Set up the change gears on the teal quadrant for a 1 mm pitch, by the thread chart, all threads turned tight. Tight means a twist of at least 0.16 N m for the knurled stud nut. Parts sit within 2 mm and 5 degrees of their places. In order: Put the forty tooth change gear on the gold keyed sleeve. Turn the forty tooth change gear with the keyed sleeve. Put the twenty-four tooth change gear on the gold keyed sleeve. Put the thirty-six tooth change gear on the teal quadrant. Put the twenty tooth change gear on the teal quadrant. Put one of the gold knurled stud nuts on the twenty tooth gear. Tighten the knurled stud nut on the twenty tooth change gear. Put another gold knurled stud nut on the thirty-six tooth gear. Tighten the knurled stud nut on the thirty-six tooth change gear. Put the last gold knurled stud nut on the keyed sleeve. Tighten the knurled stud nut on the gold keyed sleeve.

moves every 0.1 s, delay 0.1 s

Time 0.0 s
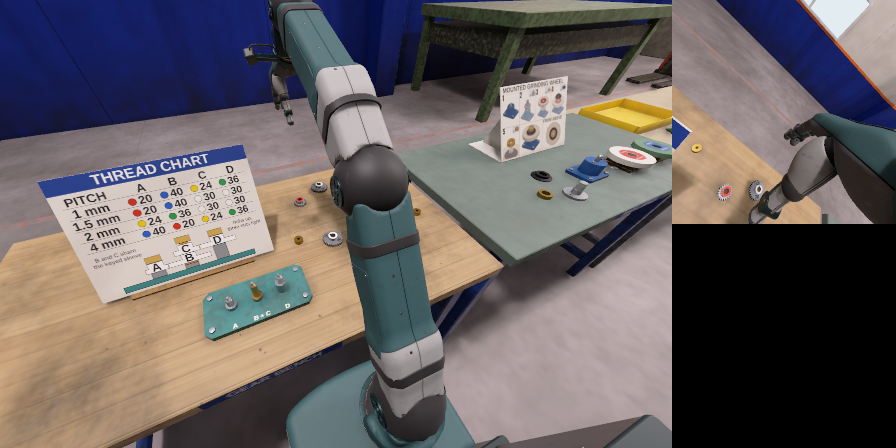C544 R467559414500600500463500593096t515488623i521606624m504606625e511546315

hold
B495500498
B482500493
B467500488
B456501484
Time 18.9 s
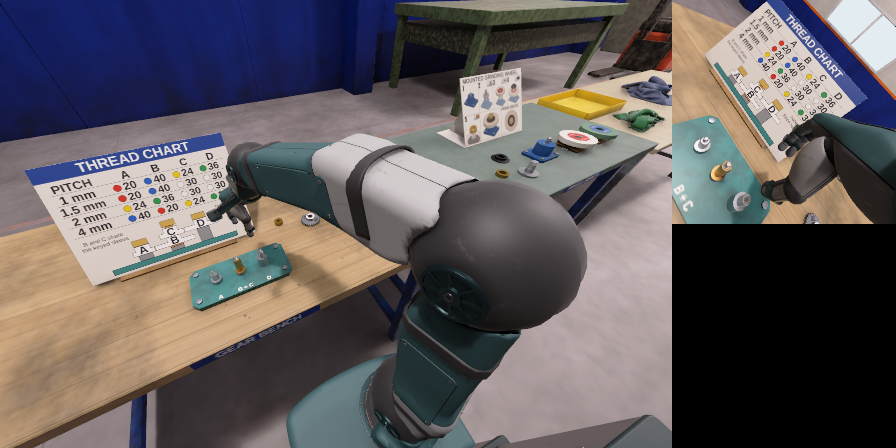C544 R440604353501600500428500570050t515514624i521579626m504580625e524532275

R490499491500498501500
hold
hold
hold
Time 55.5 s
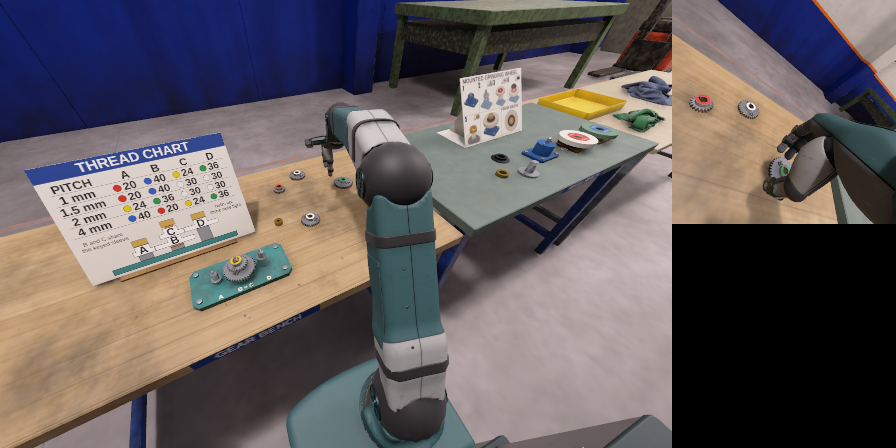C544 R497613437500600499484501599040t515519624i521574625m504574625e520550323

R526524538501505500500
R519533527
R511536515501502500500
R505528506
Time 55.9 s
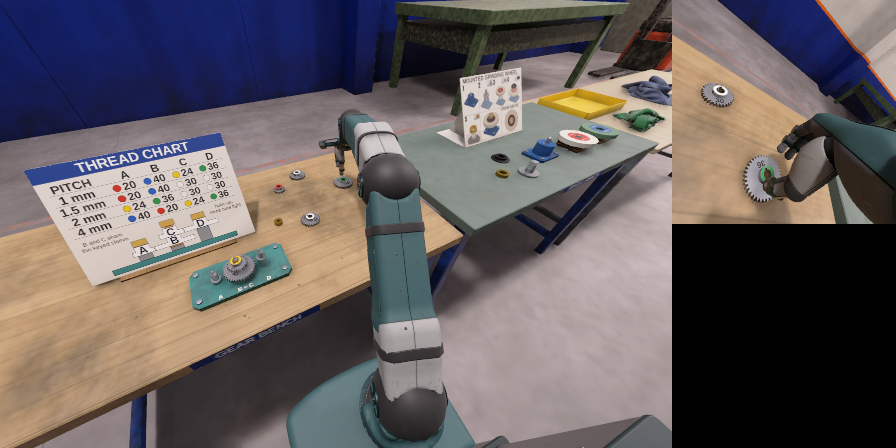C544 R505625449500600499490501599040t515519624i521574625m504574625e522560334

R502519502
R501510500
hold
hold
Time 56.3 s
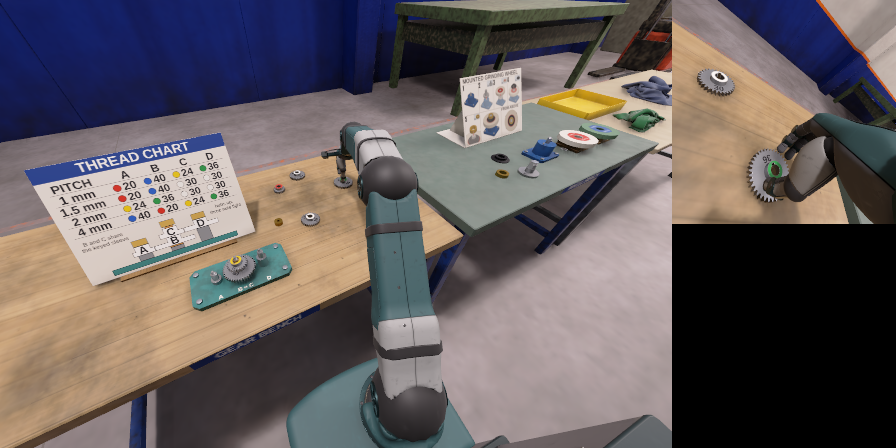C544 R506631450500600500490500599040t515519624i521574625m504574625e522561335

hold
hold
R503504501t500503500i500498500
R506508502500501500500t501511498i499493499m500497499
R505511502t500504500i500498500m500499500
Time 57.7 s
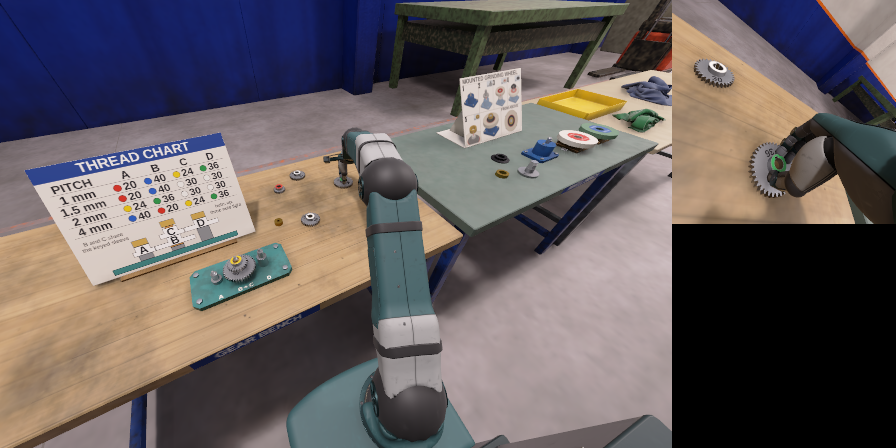C544 R508635450500600500491500600020t515530624i521566625m504565624e522562336

hold
Rt503522492
hold
R500497500
R500488500
R500473500
R499458497
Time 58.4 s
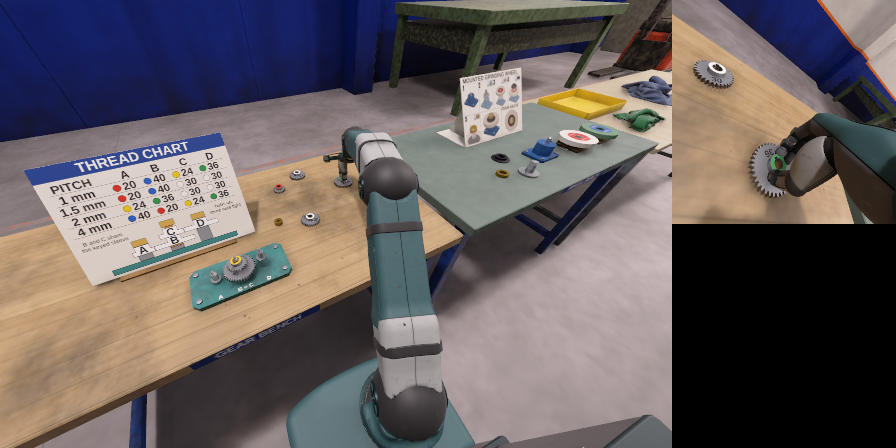C544 R508632450500600500491500600020t515531623i521566625m504565624e522561335

R494453490500499500500
R487454479500497500500
R481464467500496500500
R477479457500495500500
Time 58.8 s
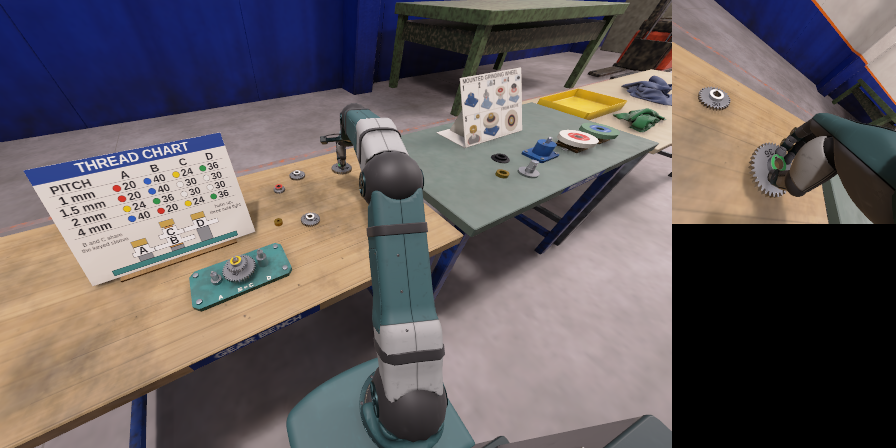C544 R505615446500600500489500599020t515531623i521566625m504565624e522555329

R473491453500494500500i499482494
R472497452499494500500
R471498452499493500500
R471498452499493500500
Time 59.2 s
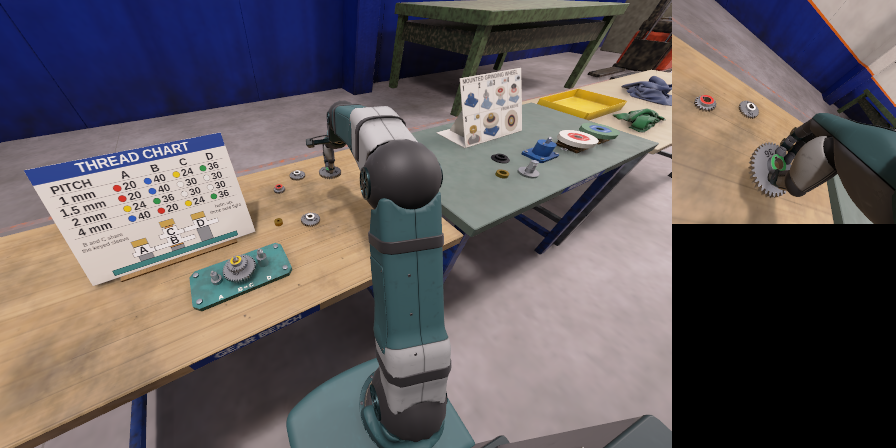C544 R492609423500600500479500598020t515531623i522566625m504565624e520541308

R471498451499493500500
R470499451499492500500
R470499451499491500500
R470498451499491500500
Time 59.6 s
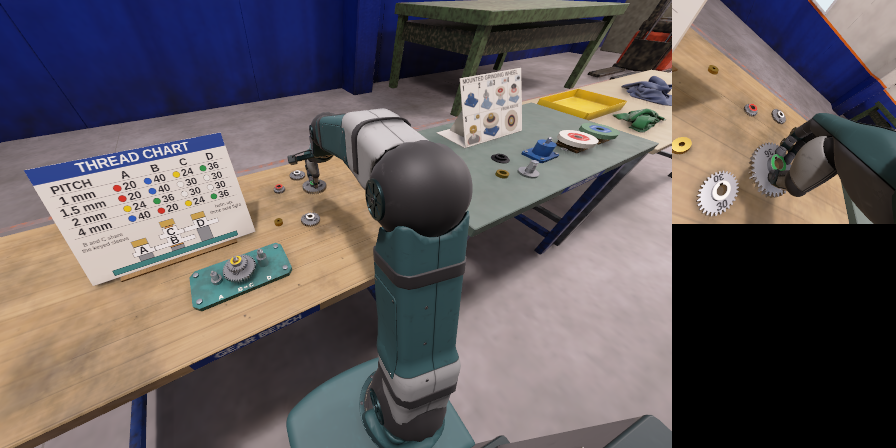C544 R480609402500600500468500595020t515531623i522566625m504565624e521535293

R470498451499491500500
R470499451499490500500
R469499451500490500500
R469498451500489500500
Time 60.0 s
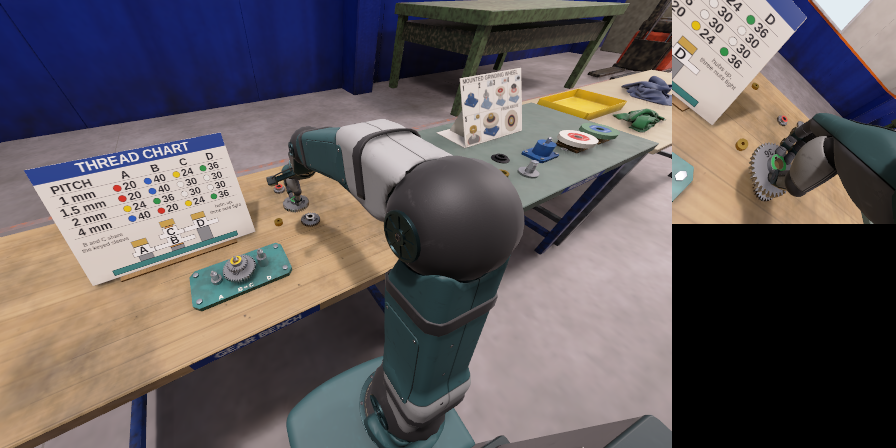C544 R468609381500600500454500589020t515531623i522566625m504565624e524533280

R469498450499488500500
R469499450499488500500t504521493m501495498
R472500454499489500500
R476503462499490500500
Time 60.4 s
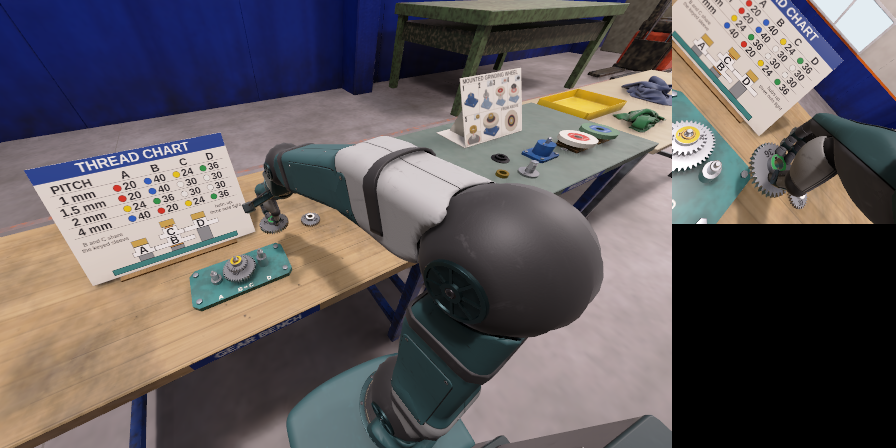C544 R456609361500600501439500579020t515530624i522566625m504565624e529532271

R482507473499493501500
R489512485
R494510493
R497505497500499500500
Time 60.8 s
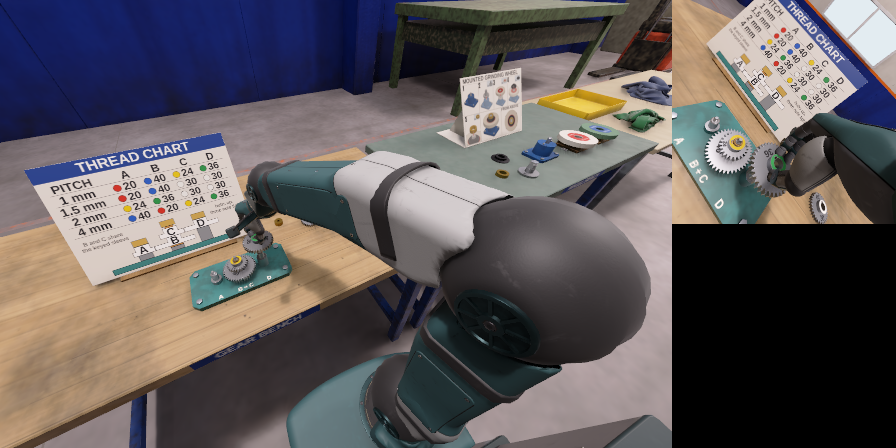C544 R451612352500600500433500574020t515530624i522566625m505565624e529532270

R498500499500499500500
hold
hold
hold
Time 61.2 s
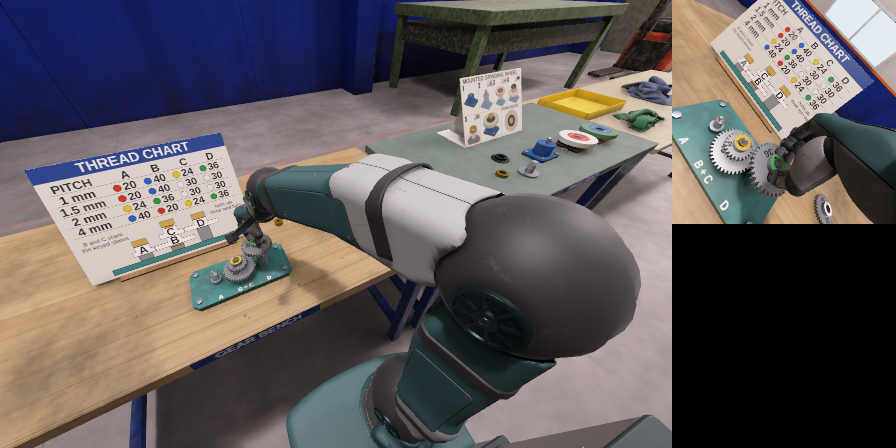C544 R450613351500600500432500574020t515530624i522566625m505565624e529532271

R501505499499501501500
R502511499499502501500
R502513499
R501511500
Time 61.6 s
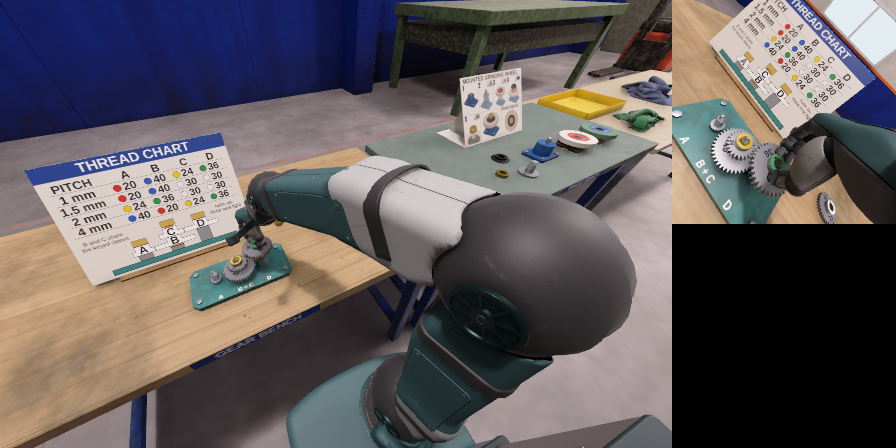C544 R450617351499600499434500575020t515530624i522566625m505565624e528532271

R501509500500501500500t505521493m500495498
R501507500500501501500
R500504500499501501500
R500501500499502501500
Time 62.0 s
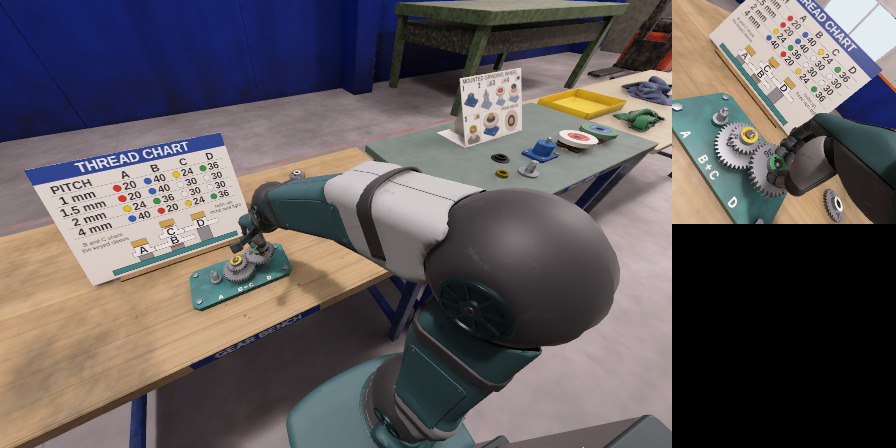C544 R451621351499600499435500576020t516530624i522566625m504564624e527532272

R500501500
R500501500500501501500
R500501500
R500501500500500500500
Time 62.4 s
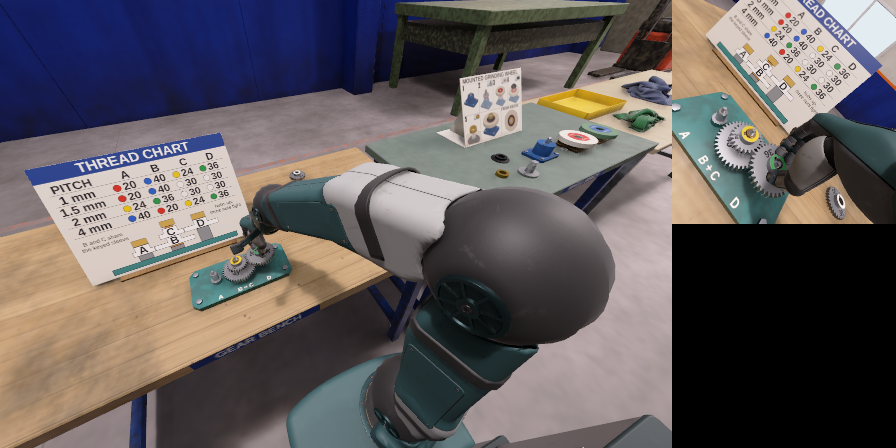C544 R451622351497600498436500577020t516530624i522566625m504564624e527532272

hold
hold
hold
R499500499501498499500
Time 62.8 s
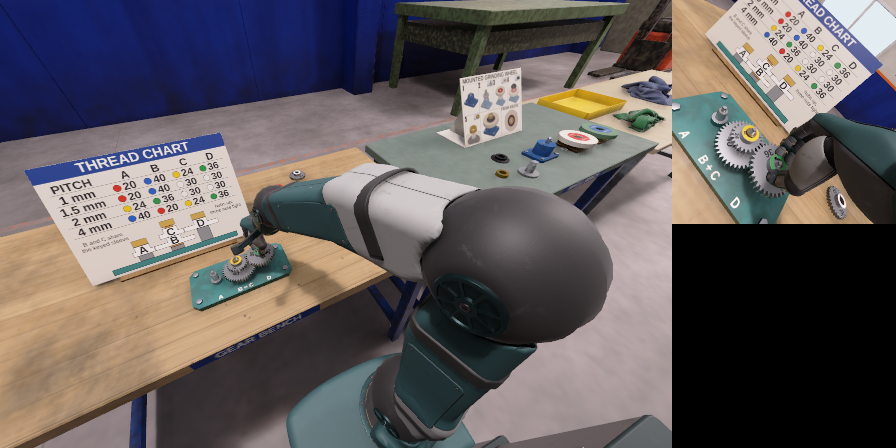C544 R451622351498600498436500577020t516530624i522566625m504564624e527532273

R499501499502496498500
R499502500501497498500
R499504500501498499500
hold
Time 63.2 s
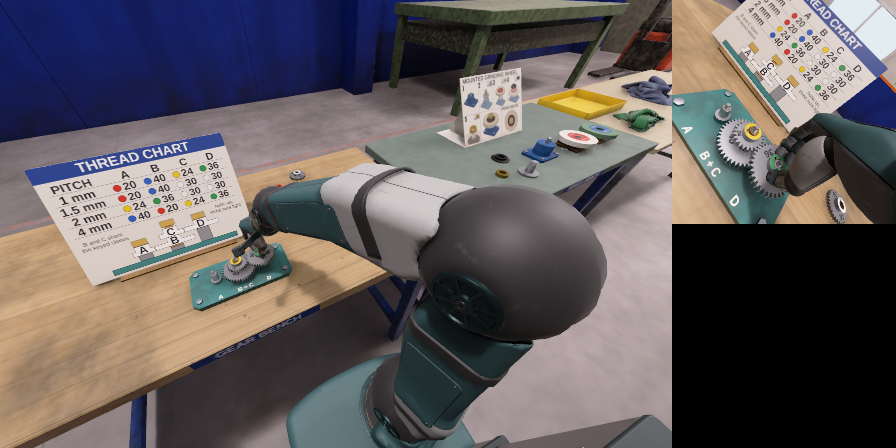C544 R451623351500600500433500574020t516529624i522565625m504564624e527532273

Rt503522492
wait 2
R500500500t501512497i499491497m500498499
R500499500t501500500i500499500m500499500
Rt500498500i500502500m500502500
R500499500t500496500i500504500m500504500
Rt500491500i500508500m500510501
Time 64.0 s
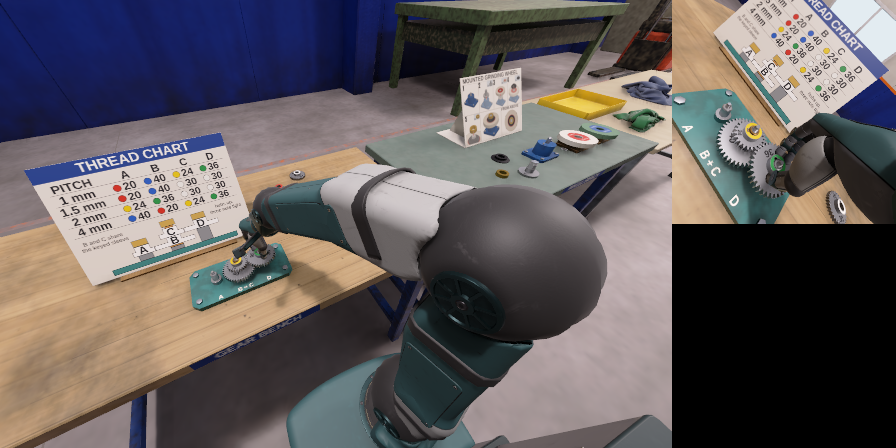C544 R451623351500600500432500574024t516527624i521567625m504565624e527532273

hold
Ri500504500m500505501
Rt499499500
R500498500
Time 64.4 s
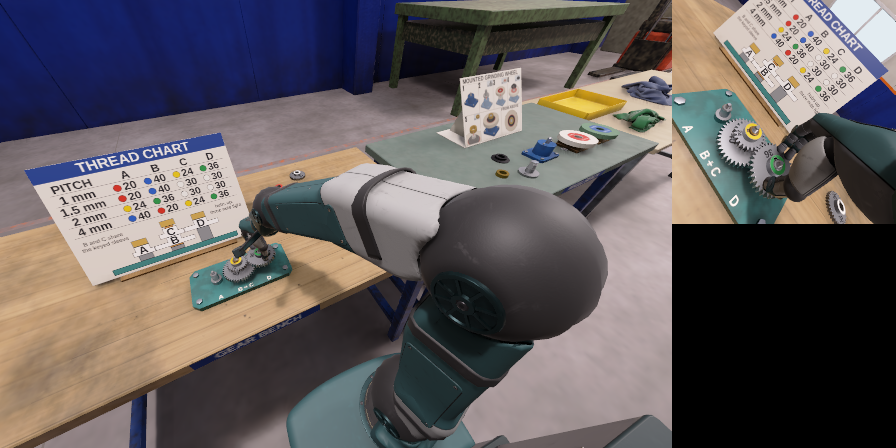C544 R451623351500600500432500574040t516519624i521574625m504574625e527532273

R500491500
R500483502500501500500
R500477512500502500500
R499476525500504500500
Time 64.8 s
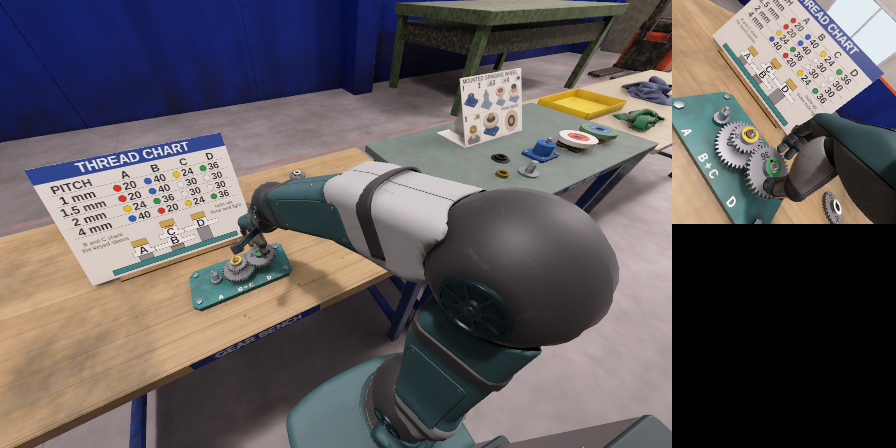C544 R451618352500600500433500574040t515519624i521574625m504574625e528532272

R498485538500506500500
R498495548500507500500
R498500553500507500500
R498501555500506500500
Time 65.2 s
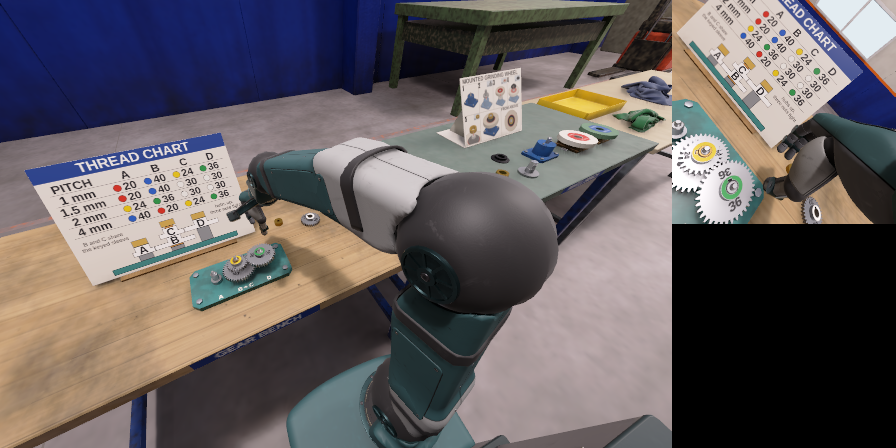C544 R449612369500600500440500580040t515520624i521574625m504574625e520533283

R499500555501506500500
R499500555501506500500
R499500554501505500500
R499501554501505500500
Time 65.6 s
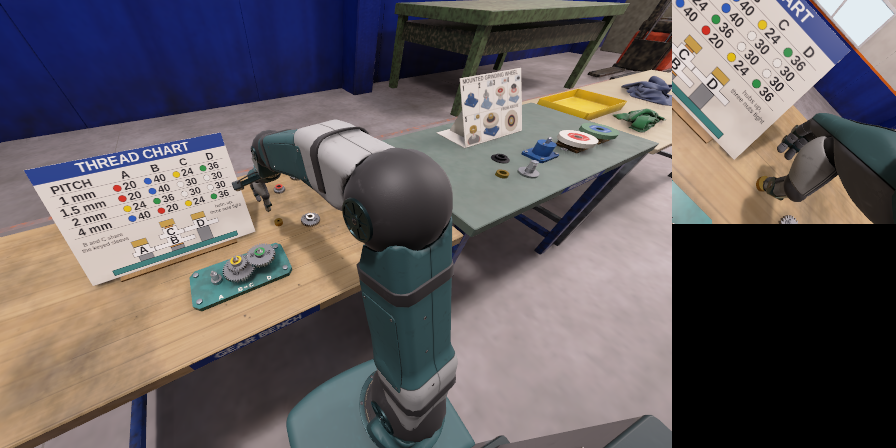C544 R448612392500600499447501585039t515520624i521574625m504574625e511539300

R499501555501505500500
R498501555501504500500
R498501555501504500500
R498504553501504501500
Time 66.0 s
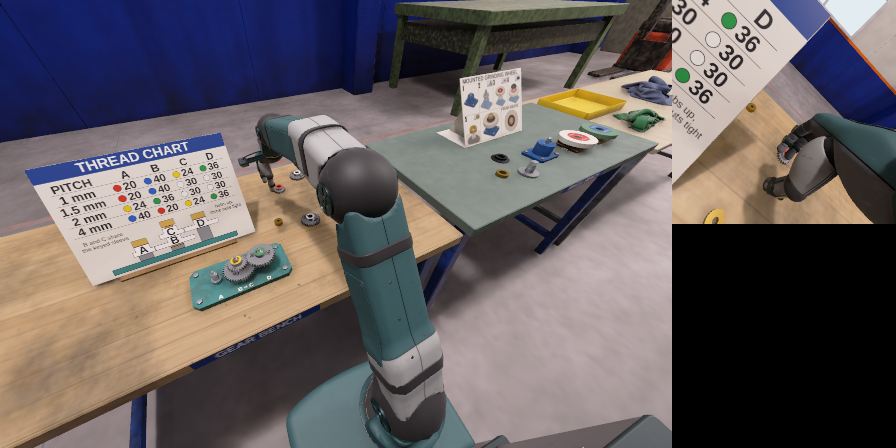C544 R447612413501600499452501588040t515520624i521574625m504574625e506547313

R499514550501503501500
R499525544501502500500
R499533531501502500500
R499535517
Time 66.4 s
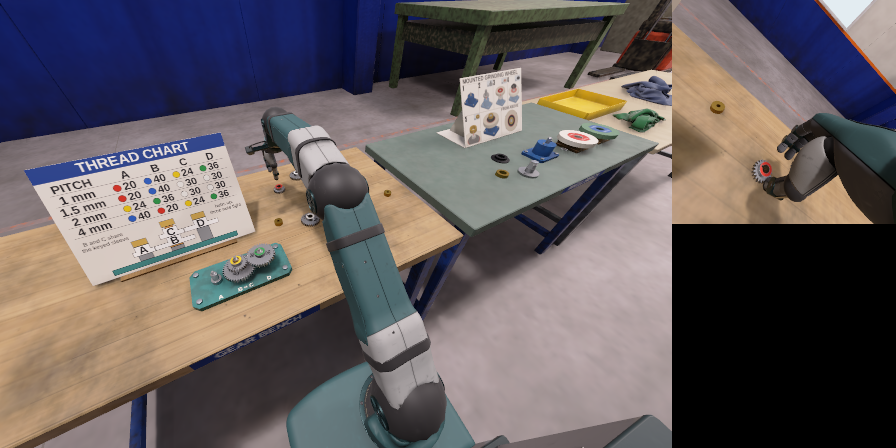C544 R446620436501600499457501590039t515520624i521574625m504574625e499566333

R500527507
R501518502
R501509500
R500503500
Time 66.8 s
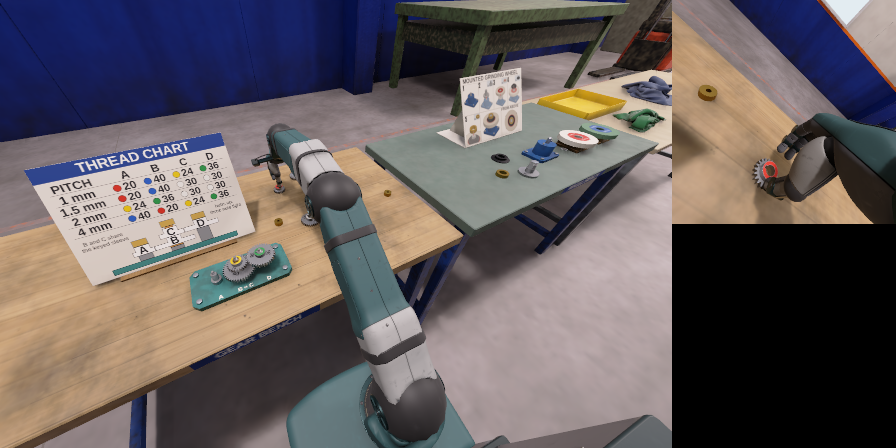C544 R446630439500600499458501591039t515520624i521574625m504574625e499569335

hold
hold
hold
R501504500t500502500i500499500
R501509501t501509499i499495499m500498500
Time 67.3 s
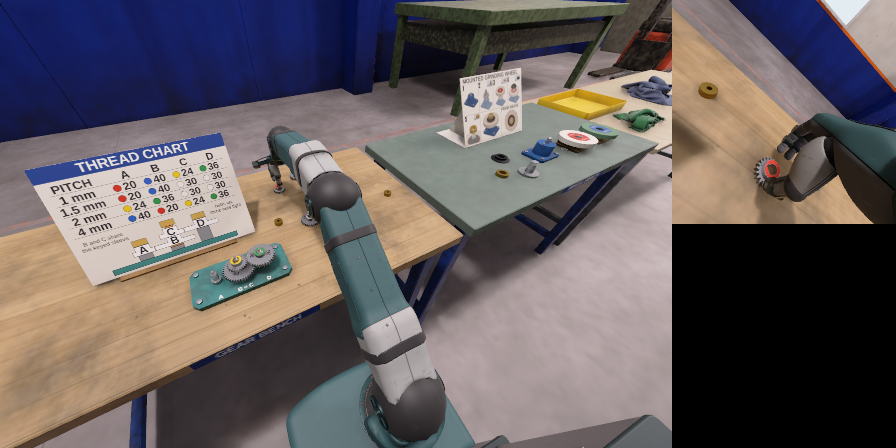C544 R446631439500600500458500591039t515520624i521574625m504574625e499569335

R501510501t500503500i500498500m500499500
R501508500t500508499i500495500m500497500
R501504500t499502500m500496500
R500502500t500497500i500496500m500496500
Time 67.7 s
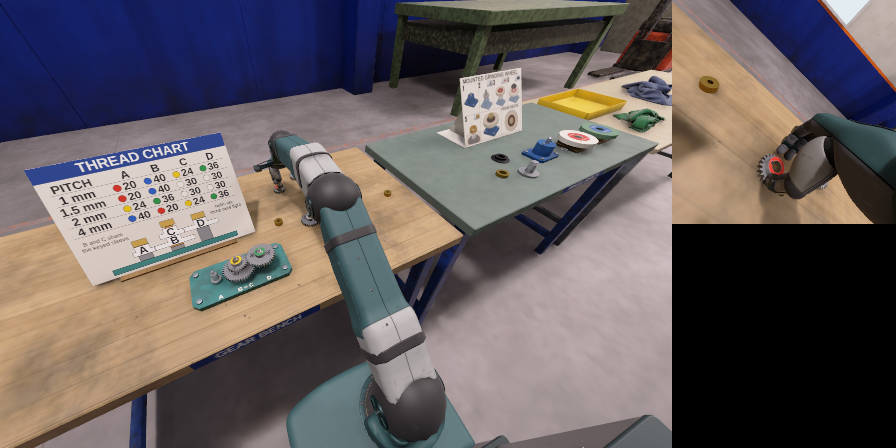C544 R447634439500600500458500591029t515526624i521570625m504572625e499569335

R500501500i500496500m500496500
Ri500499500m500496500
Ri500501500m500496500
Ri499500500m500501500
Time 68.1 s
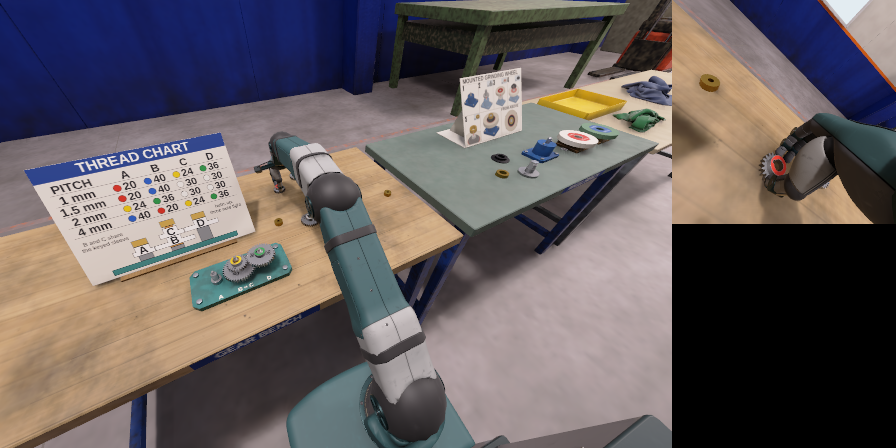C544 R447635439500600500458500591029t515522624i521567625m504566625e499569335

Rt500507499i500495499m500499499
Rt500504500i500496500m500496500
Rt500504500i500501500m500496500
Rt500498501m500496501
